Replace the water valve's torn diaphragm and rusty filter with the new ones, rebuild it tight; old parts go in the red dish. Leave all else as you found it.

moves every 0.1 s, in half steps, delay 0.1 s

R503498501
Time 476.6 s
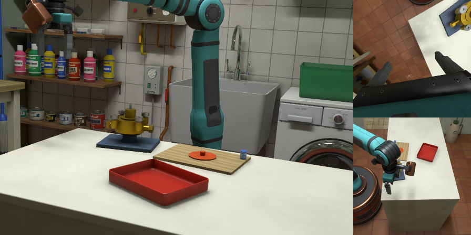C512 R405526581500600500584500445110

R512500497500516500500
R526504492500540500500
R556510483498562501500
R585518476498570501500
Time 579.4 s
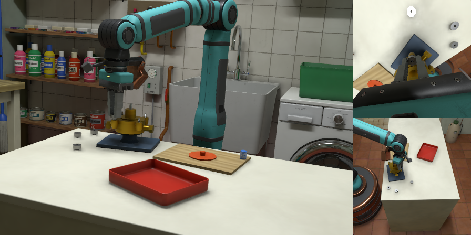C512 R458564552500600500435500576021

R502496501500546500510
R502496501500590500500
R502498501500624500500
R500498500500632500500
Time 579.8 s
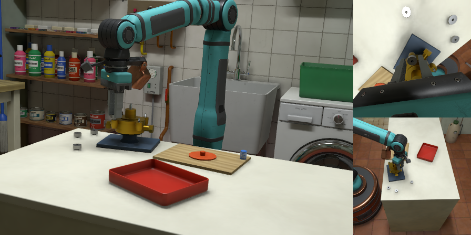C512 R458564552500600500454500589031

R499498502500632500500
R500498502498634500500
R502498502498632500500
R503498501498632501500
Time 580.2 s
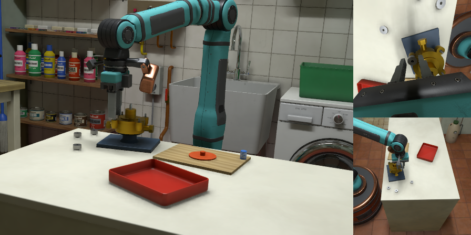C512 R458564552500600500532500595031

R501498502500632500500
R501498501500632500500
R502498501500632500500
R502498501500632500500
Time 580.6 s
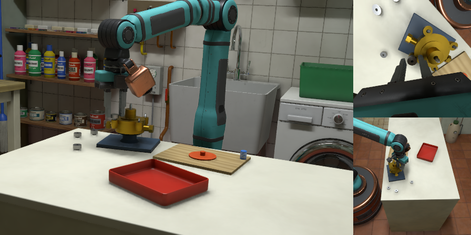C512 R458564552500600500587500550031

R502498502500632502500
R500498502500632502500
R500498502500632502500
R501498502500632500500
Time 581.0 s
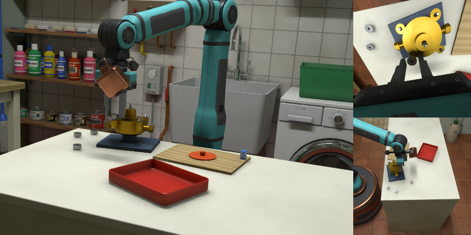C512 R458564552500600500592500462031

R501498502500632500500
R501498501499632501500
R502498501499634502500
R502498501499634502500
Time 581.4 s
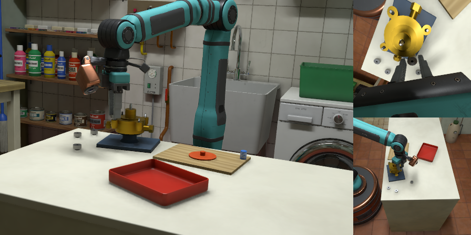C512 R458564552500600500545500411031

R502498502500632500500
R502498502500632500500
R500498502500632500500
R501496502502632499500
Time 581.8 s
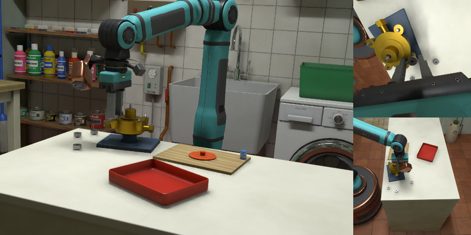C512 R458564552500600500465500406031

R500496500502632499500
R502498501500632500500
R502498501500632500500
R502498501500632500500
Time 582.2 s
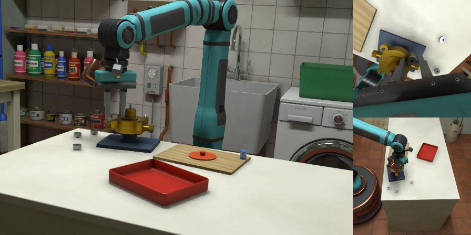C512 R458564552500600500404500471031

R500498500500612500500
R500498500500570500500
hold
hold
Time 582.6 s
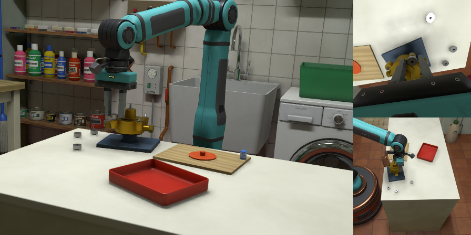C512 R458564552500600500408500538031

hold
R501498502500454500469
R501498502500408500500
R501498502500374500500
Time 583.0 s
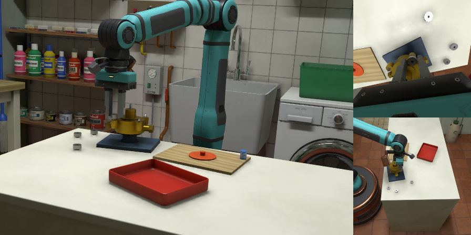C512 R458564552500600500407500536023

R500498502500368500500
R502498502500368500500
R502498502500368500500
R501498503500368500500
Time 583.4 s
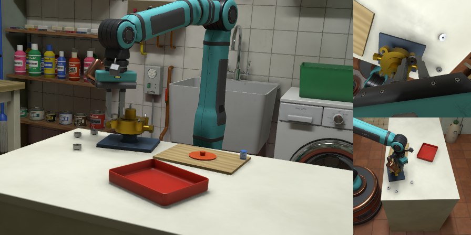C512 R458564552500600500409500459023

R500498503500368500500
R500498503500368500500
R501498502500368500500
R501498502500368500500
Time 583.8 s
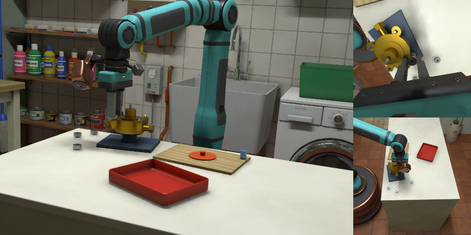C512 R458564552500600500467500406023

R500498502500366500500
R500498502500366500500
R500498500500368500500
R500498500500368500500
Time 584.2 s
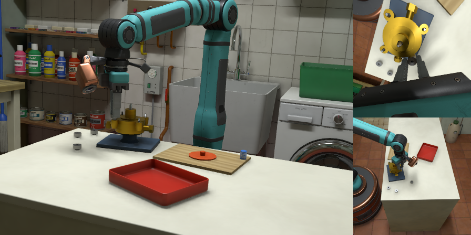C512 R458564552500600500547500412023

R500498500500368500500
R500498500500368500500
R500498500500368500500
R500498500500368500500
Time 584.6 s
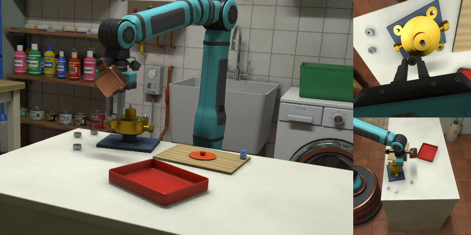C512 R458564552500600500596500473023

R502498500500368500500
R502498500500368500500
R502498501500368500500
R502498501500366500500
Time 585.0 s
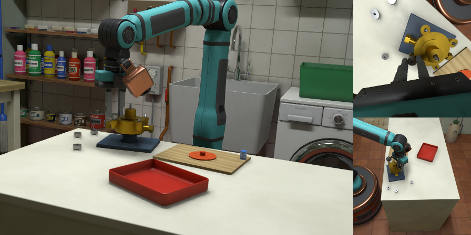C512 R458564552500600500586500552023

R501498501500366500500
R503498500500368500500
R503498501500368500500
R502498502500368500500
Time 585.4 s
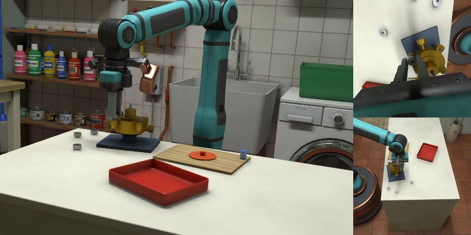C512 R457564552500600500530500595023

R502498502500368500500
R502498502500388500500
R502498501500430500500
hold
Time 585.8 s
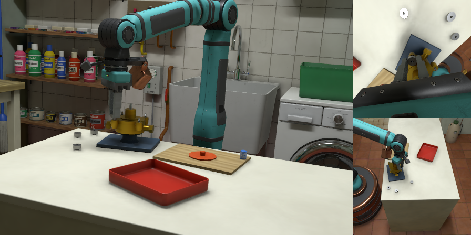C512 R458564552500600500445500583023

hold
hold
R502498501500546500510
R503498503500592500508
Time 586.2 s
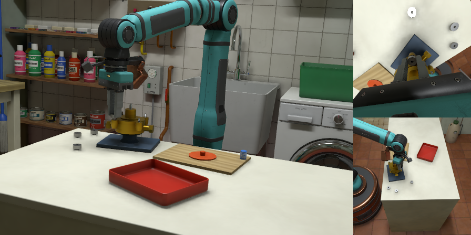C512 R458564552500600500435500576023

R502498501500628500500
R502498501500634500500
R499498502500636500500
R502498502500634500500
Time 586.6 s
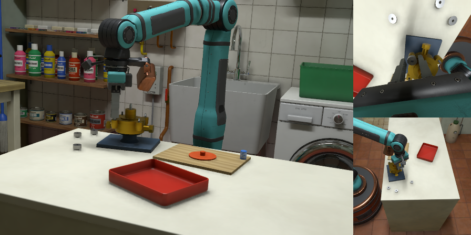C512 R458564552500600500493500600031

R500498502498634500500
R501498502498634501500
R501498502498636501500
R501498501500636500500
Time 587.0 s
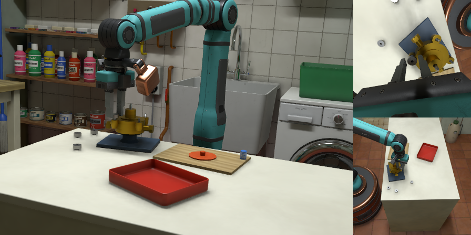C512 R458564552500600500569500572031

R502498501498634499500
R502498501498634499500
R502496502500634500500
R502496502500634502500
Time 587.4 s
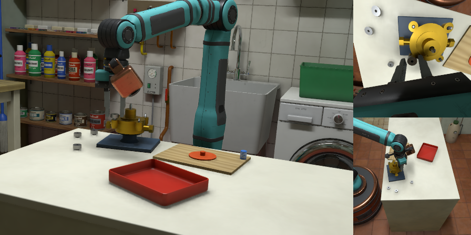C512 R458564552500600500600500498031

R500498502500634502500
R501498502501634502500
R501498502500636500500
R502498501500636500500
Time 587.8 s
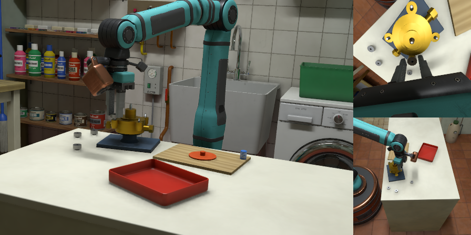C512 R458564552500600500566500425031

R502498501499636502500
R502498501499634502500
R502498500500634502500
R500498502500634500500
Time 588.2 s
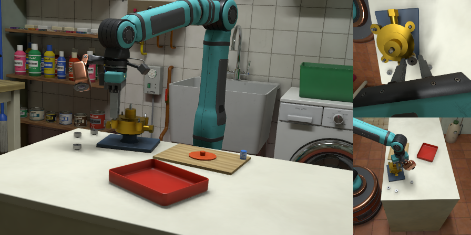C512 R458564552500600500488500401031

R501498502500630500500
R501498502500592500500
R501498501500548500500
hold
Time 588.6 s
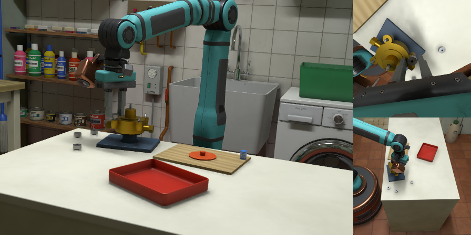C512 R458564552500600500422500437031

hold
hold
R502498501500454500469
R502496501500410500500
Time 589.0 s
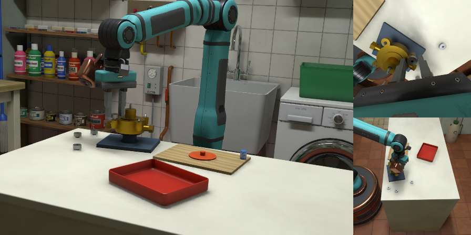C512 R458564552500600500419500442031

R502496501500376500500
R501498502500370500500
R501498502500368500500
R501496502500368500500
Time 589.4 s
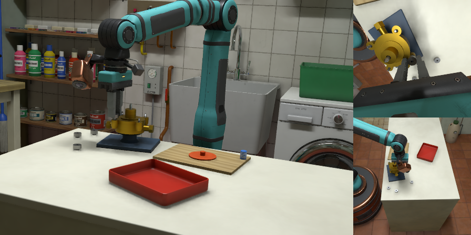C512 R458564552500600500459500409023

R502496502500368500500
R502496502500368500500
R502496501500368500500
R502498501500368500500
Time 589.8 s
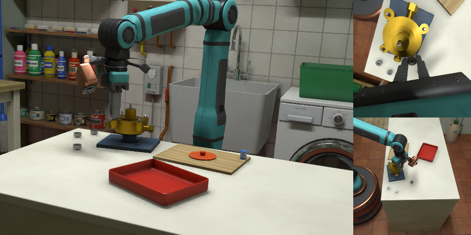C512 R458564552500600500547500412023

R502496501500368500500
R501496502500368500500
R501496502500370500500
R501496502500370500500
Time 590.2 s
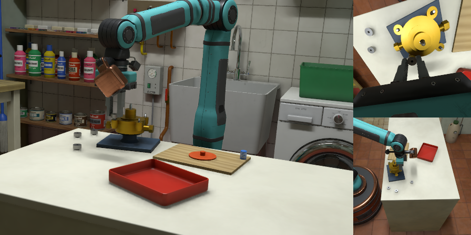C512 R458564552500600500597500474023

R500496502500370500500
R502494502500368500500
R501494503500368500500
R501492503500376500500
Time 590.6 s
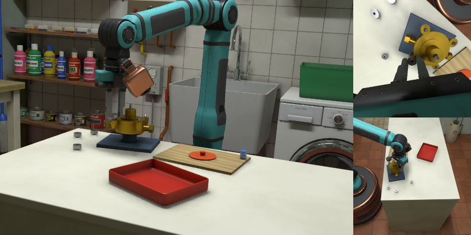C512 R458564552500600500586500552023

R501492501500414500500
R501492502500456500500
hold
hold
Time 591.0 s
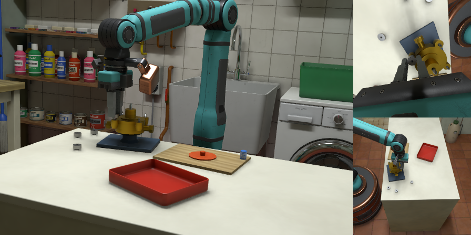C512 R458564552500600500544500590023

hold
R501492502500460500500
R501492502500420500500
R501492502500390500500
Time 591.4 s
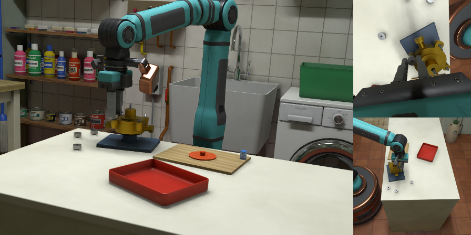C512 R458564552500600500538500593023

R500492502500386500500
R500492502500384500500
R500492502500390500500
R500492500500424500500
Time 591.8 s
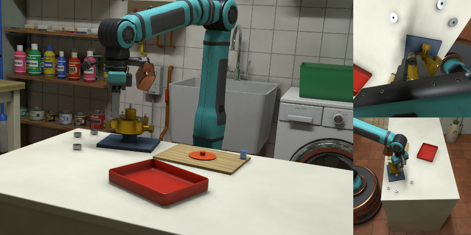C512 R458564552500600500470500596023

R502498501500462500500
hold
hold
hold
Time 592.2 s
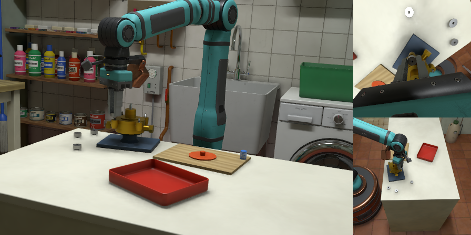C512 R458563552500600500440500580023

R502482501500508500500
R497466500500520500500
R484448498500558500500
R463444494500594500500
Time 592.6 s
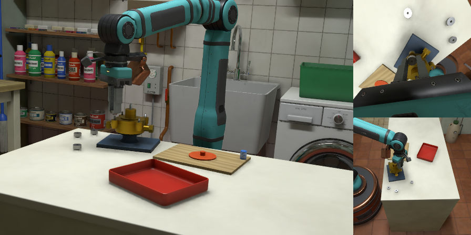C512 R457560552500600500446500584023

R435456489500622500500
R416478485500630500500
R403498483500632500500
R401510483500632500500
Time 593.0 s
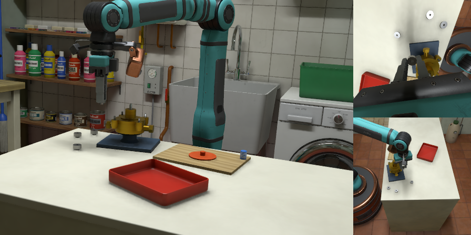C512 R446553549501600500516500599023

R405522483500632502500
R411536486501632502500
R423556486500632503500
R435570490499632502500
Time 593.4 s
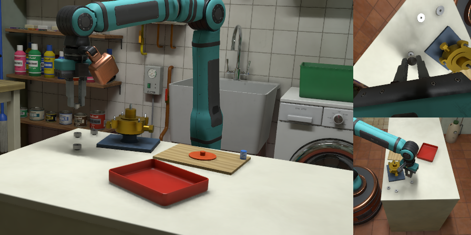C512 R431557546501600501576499564023

R453584490499632502500
R466590494499632502500
R480590496500632502500
R492586499500626502500
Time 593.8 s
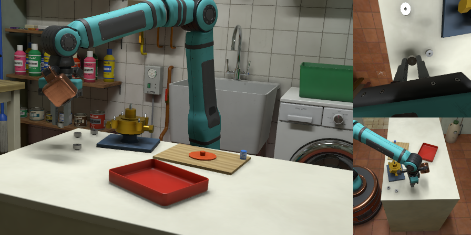C512 R420573544501600500598499478023

R500566500499596503500
R503544501499562503500
R503520500498528501500
hold
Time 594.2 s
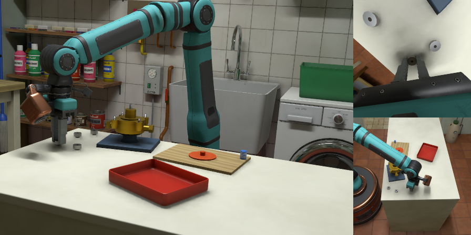C512 R419585544500600500571500430023

R501500501500502500500
hold
hold
R501500501500500500528
hold
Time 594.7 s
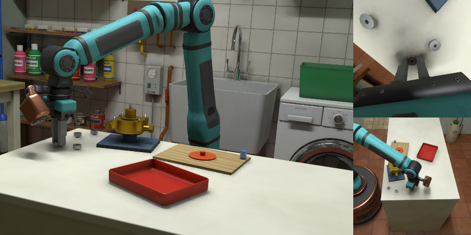C512 R419585544500600500570500428023

hold
R503496500
R503492500
R503478500
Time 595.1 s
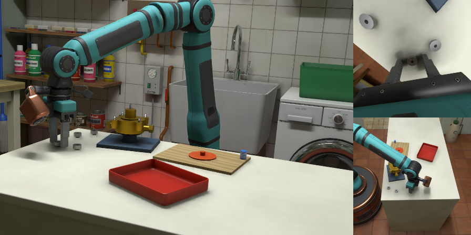C512 R419585544500600500570500428051

R503458503
R507422504
R514390505
R535366509
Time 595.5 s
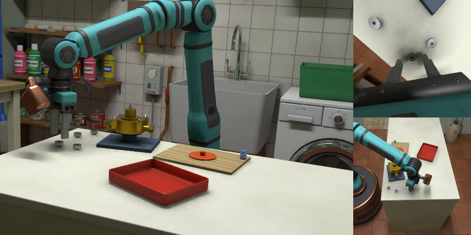C512 R420577545500600500570500428051

R561364518
R595386529
R621416537
R640452543
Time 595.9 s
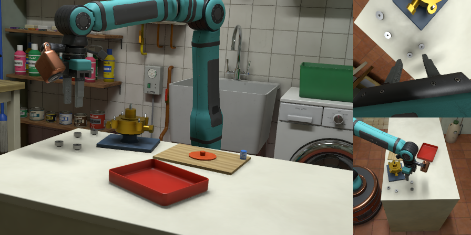C512 R431555548499600499570500428051

R647478544
R646494546
R635500543
R602508533
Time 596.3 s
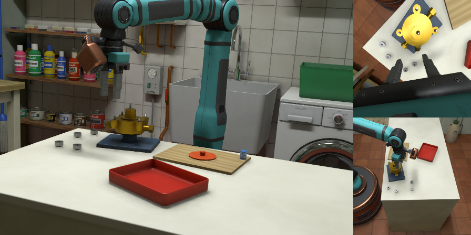C512 R457551555499600500570500428051

R568514522
R533514510
hold
hold
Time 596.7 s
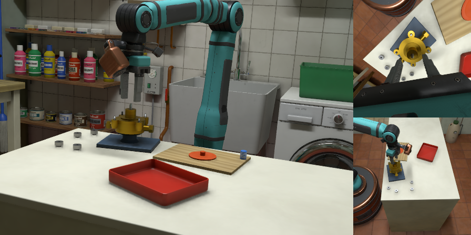C512 R468553559499600500570500428051

hold
R501508501
R501520501
R501540501
R501550501
